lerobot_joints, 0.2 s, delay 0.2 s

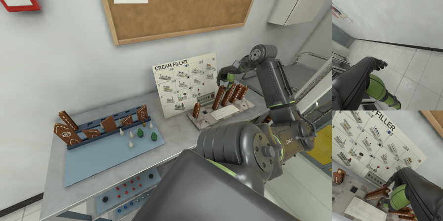R joints 130 131 -90 99 73 -88 -11, 169 -679 186, -3 0 -100, 89 -45 -2, 23, tips 15 20 124, 15 73 126, 6 43 74, -10 40 65, -22 39 59. L joints -23 62 70 134 67 -113 37, 268 482 256, 1 1 -100, -85 -53 -1, 96, tips 15 12 123, 21 -106 124, 4 -106 125, -13 -107 122, -28 -104 102. Torso joints 443. Base. Head -52 46. Camera 69 -64 566, 43 -55 -72, -79 -61 0
{"right_j1.pos": 130.1, "right_j2.pos": 130.6, "right_j3.pos": -89.8, "right_j4.pos": 98.6, "right_j5.pos": 72.7, "right_j6.pos": -88.1, "right_j7.pos": -11.2, "right_grip.pos": 24, "right_thumb_x.pos": 14.9, "right_thumb_y.pos": 20.5, "right_thumb_z.pos": 124.3, "right_index_x.pos": 14.8, "right_index_y.pos": 73.2, "right_index_z.pos": 125.7, "right_middle_x.pos": 6.3, "right_middle_y.pos": 43.2, "right_middle_z.pos": 74.0, "right_ring_x.pos": -9.7, "right_ring_y.pos": 40.3, "right_ring_z.pos": 65.3, "right_little_x.pos": -21.5, "right_little_y.pos": 39.3, "right_little_z.pos": 59.3, "left_j1.pos": -23.3, "left_j2.pos": 61.6, "left_j3.pos": 70.3, "left_j4.pos": 134.5, "left_j5.pos": 66.8, "left_j6.pos": -113.0, "left_j7.pos": 37.5, "left_grip.pos": 100, "left_thumb_x.pos": 15.0, "left_thumb_y.pos": 12.0, "left_thumb_z.pos": 123.1, "left_index_x.pos": 21.1, "left_index_y.pos": -105.7, "left_index_z.pos": 124.2, "left_middle_x.pos": 4.0, "left_middle_y.pos": -106.2, "left_middle_z.pos": 125.3, "left_ring_x.pos": -12.6, "left_ring_y.pos": -106.9, "left_ring_z.pos": 121.5, "left_little_x.pos": -28.1, "left_little_y.pos": -104.4, "left_little_z.pos": 102.2, "t1.pos": 443.3, "forward.pos": 0.0, "left.pos": 0.0, "turn_left.pos": 0.0, "pan.pos": -52.3, "tilt.pos": 45.7}

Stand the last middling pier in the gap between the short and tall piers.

{"right_j1.pos": 130.5, "right_j2.pos": 128.7, "right_j3.pos": -91.3, "right_j4.pos": 109.6, "right_j5.pos": 72.1, "right_j6.pos": -91.2, "right_j7.pos": 1.5, "right_grip.pos": 24, "right_thumb_x.pos": 14.7, "right_thumb_y.pos": 20.6, "right_thumb_z.pos": 124.3, "right_index_x.pos": 14.6, "right_index_y.pos": 72.9, "right_index_z.pos": 125.7, "right_middle_x.pos": 6.5, "right_middle_y.pos": 43.5, "right_middle_z.pos": 73.9, "right_ring_x.pos": -9.8, "right_ring_y.pos": 40.4, "right_ring_z.pos": 65.4, "right_little_x.pos": -21.0, "right_little_y.pos": 39.1, "right_little_z.pos": 59.5, "left_j1.pos": -23.3, "left_j2.pos": 61.7, "left_j3.pos": 70.3, "left_j4.pos": 134.4, "left_j5.pos": 66.9, "left_j6.pos": -113.1, "left_j7.pos": 37.5, "left_grip.pos": 100, "left_thumb_x.pos": 15.0, "left_thumb_y.pos": 11.9, "left_thumb_z.pos": 123.1, "left_index_x.pos": 21.1, "left_index_y.pos": -105.6, "left_index_z.pos": 124.2, "left_middle_x.pos": 4.0, "left_middle_y.pos": -106.2, "left_middle_z.pos": 125.3, "left_ring_x.pos": -12.6, "left_ring_y.pos": -106.9, "left_ring_z.pos": 121.5, "left_little_x.pos": -28.2, "left_little_y.pos": -104.4, "left_little_z.pos": 102.2, "t1.pos": 442.6, "forward.pos": -0.1, "left.pos": -0.1, "turn_left.pos": 0.0, "pan.pos": -52.3, "tilt.pos": 45.7}
